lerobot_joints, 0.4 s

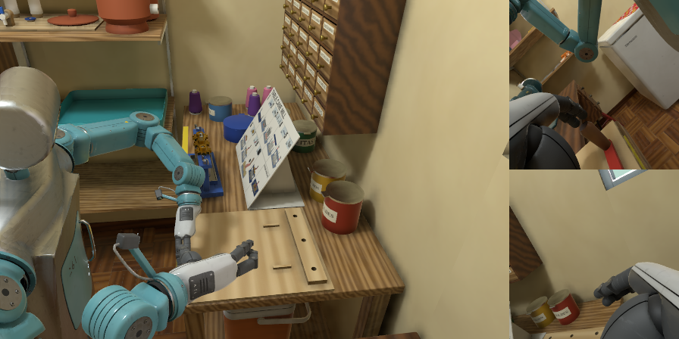R joints 43 35 17 138 75 -91 81, 443 -198 1148, 17 90 -40, 98 -18 2, 96, tips 15 -12 123, 21 106 124, 4 106 125. L joints 85 49 -89 119 109 -40 -43, 389 48 887, -3 -28 -96, 10 96 -28, 96, tips 15 26 115, 21 -120 115, 4 -120 117. Torso joints 237. Base. Camera 393 -677 1616, 20 82 -54, 98 -22 3
{"right_j1.pos": 43.2, "right_j2.pos": 35.2, "right_j3.pos": 16.6, "right_j4.pos": 138.3, "right_j5.pos": 75.3, "right_j6.pos": -90.6, "right_j7.pos": 80.8, "right_grip.pos": 100, "right_thumb_x.pos": 15.0, "right_thumb_y.pos": -12.0, "right_thumb_z.pos": 123.1, "right_index_x.pos": 21.2, "right_index_y.pos": 105.6, "right_index_z.pos": 124.3, "right_middle_x.pos": 4.0, "right_middle_y.pos": 106.3, "right_middle_z.pos": 125.3, "left_j1.pos": 84.7, "left_j2.pos": 49.3, "left_j3.pos": -88.6, "left_j4.pos": 118.6, "left_j5.pos": 108.6, "left_j6.pos": -40.2, "left_j7.pos": -42.8, "left_grip.pos": 100, "left_thumb_x.pos": 15.0, "left_thumb_y.pos": 26.3, "left_thumb_z.pos": 115.5, "left_index_x.pos": 21.0, "left_index_y.pos": -119.6, "left_index_z.pos": 115.4, "left_middle_x.pos": 4.0, "left_middle_y.pos": -119.8, "left_middle_z.pos": 117.0, "t1.pos": 236.7, "forward.pos": 0.0, "left.pos": 0.0, "turn_left.pos": 0.0}

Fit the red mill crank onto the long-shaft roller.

{"right_j1.pos": 43.2, "right_j2.pos": 35.2, "right_j3.pos": 16.6, "right_j4.pos": 138.3, "right_j5.pos": 75.3, "right_j6.pos": -90.6, "right_j7.pos": 80.8, "right_grip.pos": 100, "right_thumb_x.pos": 15.0, "right_thumb_y.pos": -12.0, "right_thumb_z.pos": 123.1, "right_index_x.pos": 21.2, "right_index_y.pos": 105.6, "right_index_z.pos": 124.3, "right_middle_x.pos": 4.0, "right_middle_y.pos": 106.3, "right_middle_z.pos": 125.3, "left_j1.pos": 83.3, "left_j2.pos": 49.1, "left_j3.pos": -89.0, "left_j4.pos": 118.0, "left_j5.pos": 107.8, "left_j6.pos": -39.5, "left_j7.pos": -43.7, "left_grip.pos": 100, "left_thumb_x.pos": 15.0, "left_thumb_y.pos": 23.8, "left_thumb_z.pos": 116.5, "left_index_x.pos": 21.0, "left_index_y.pos": -119.5, "left_index_z.pos": 115.6, "left_middle_x.pos": 4.0, "left_middle_y.pos": -116.8, "left_middle_z.pos": 119.0, "t1.pos": 236.8, "forward.pos": 0.0, "left.pos": 0.1, "turn_left.pos": 0.0}
